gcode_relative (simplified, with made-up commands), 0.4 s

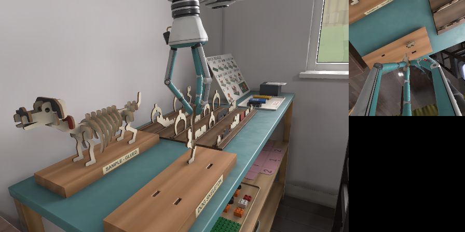R 454 -73 195, -6 2 -100, -99 -10 6, 7, tips 0 -7 199, 10 6 200, -9 6 200. Base. Camera 471 459 342, 6 -95 -29, -100 -4 -5

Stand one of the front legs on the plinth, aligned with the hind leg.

G91 G1 X36.4 Y38.5 Z-19.2 A-0.1 B1.2 C-15.5 S11.5
